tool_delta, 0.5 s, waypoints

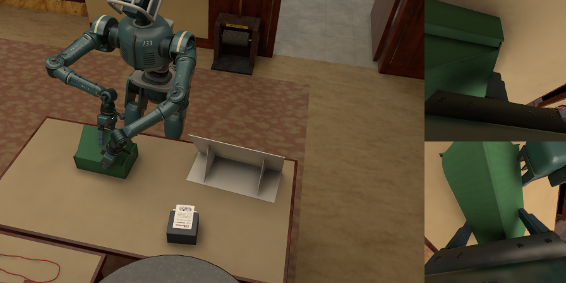R -465 1345 1315, -12 90 -42, -24 -43 -87, 99. L -452 1391 1183, -43 90 0, -24 -11 -97, 0. Base. Camera 1470, 2 72 70, 100 -2 0

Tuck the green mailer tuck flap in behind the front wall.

R501515513511501501499 L499498503501500500500 B500500500
